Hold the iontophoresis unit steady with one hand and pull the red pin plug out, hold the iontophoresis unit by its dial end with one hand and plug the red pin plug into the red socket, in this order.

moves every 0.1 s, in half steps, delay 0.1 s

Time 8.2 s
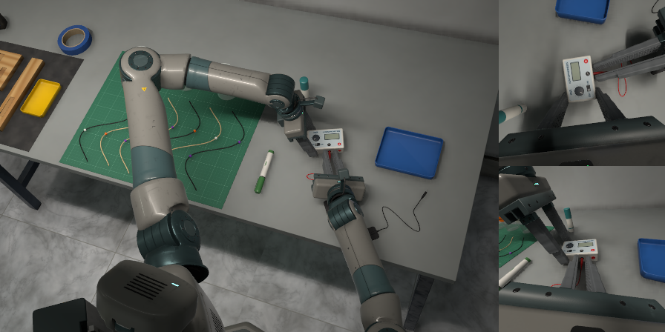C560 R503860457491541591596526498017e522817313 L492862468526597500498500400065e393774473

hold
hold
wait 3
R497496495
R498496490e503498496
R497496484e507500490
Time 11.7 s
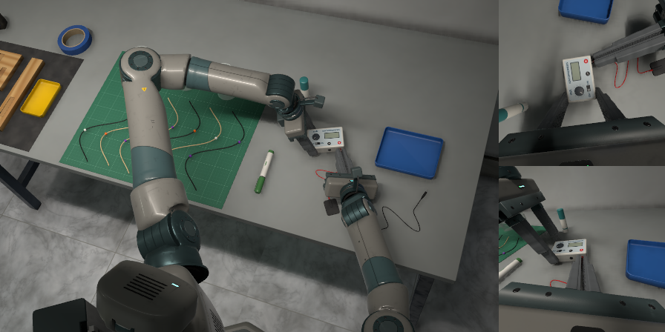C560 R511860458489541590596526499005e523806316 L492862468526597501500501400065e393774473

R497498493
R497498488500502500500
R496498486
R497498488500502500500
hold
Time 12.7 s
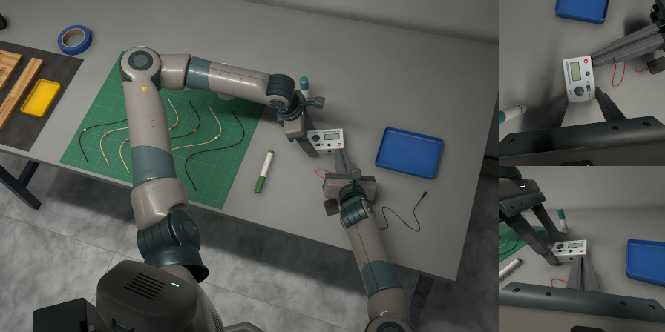C560 R511860457490541591596526498005e524810314 L492862467526597500498500400065e393774473

hold
hold
R497492495 L499498498500500500524
R500486491
R505472482
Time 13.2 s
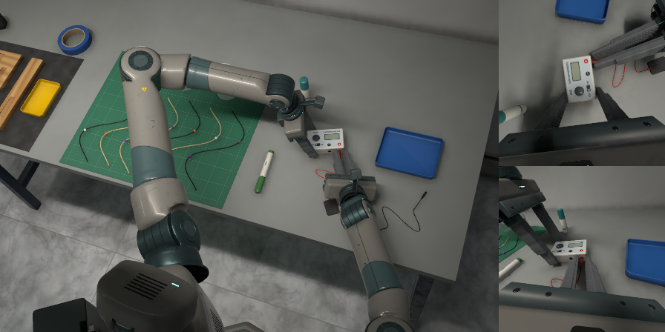C560 R511860457490541591596526498017e524810314 L492862468526597500498500400085e393774473

R509452472
R515430460500500500513e535456462 L496488497
R517412452e540438459 L495470498
R521404450500500500540e540424459 L493442499
R521402450500500500534e537418461 L490410498
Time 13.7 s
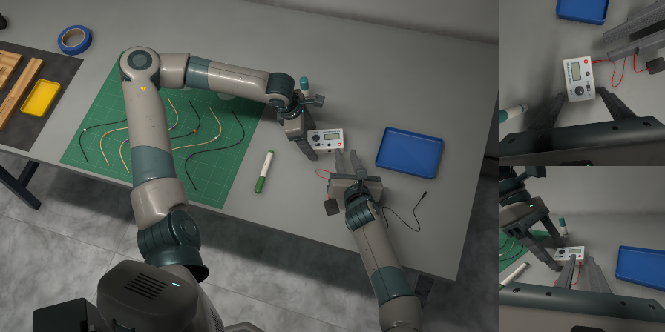C560 R514849451491541591596526498045e529805307 L492860468526597499498500400089e393773473

R519410456 L488388497
R519422460 L485376496
R514440469 L488384497
R510456478 L490404498
R504474485 L492436497
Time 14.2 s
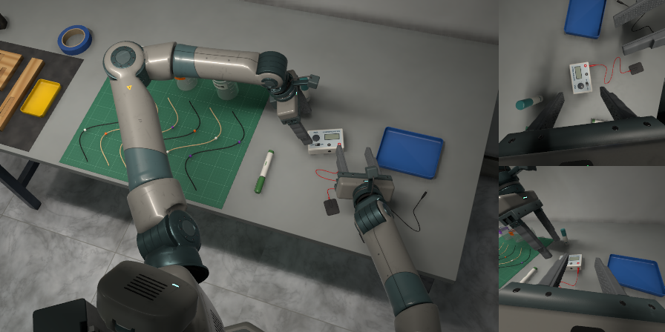C560 R518833443491541591596526498064e536791299 L490838467526597500498500400089e388765471

R500486491 L495464498
hold
hold
hold
hold
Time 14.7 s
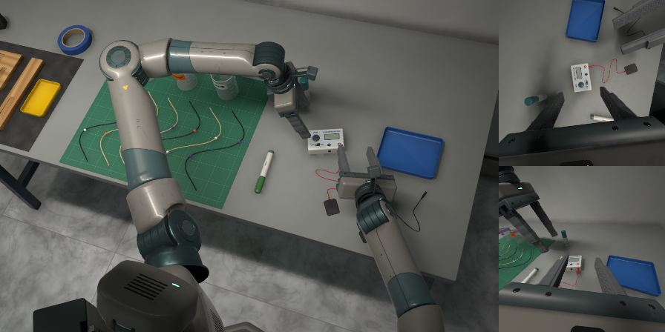C560 R519830442491541591596526498064e537788297 L489832468525597500498500400089e387763470

hold
hold
hold
hold
hold
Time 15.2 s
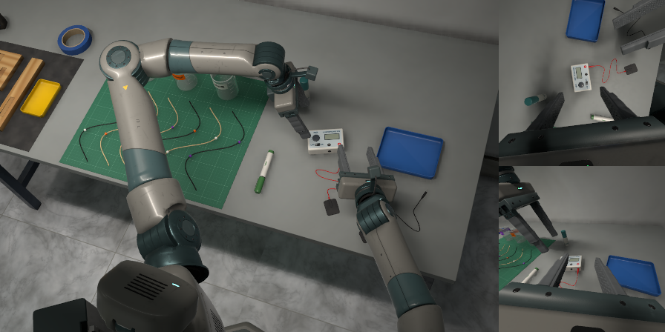C560 R519830442491541591596526498064e537788297 L489832468525597500498500400089e387763470

hold
hold
hold
hold
hold
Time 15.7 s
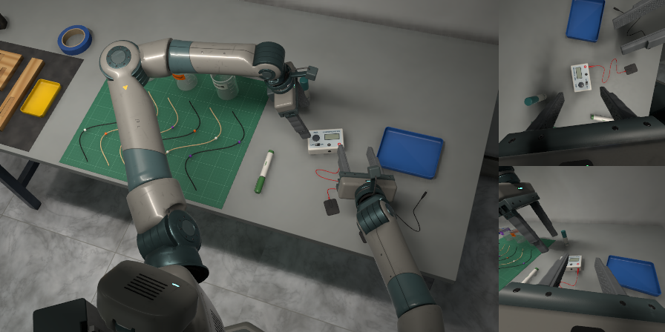C560 R519830442491541591596526498064e537788297 L489832468525597500498500400089e387763470

done
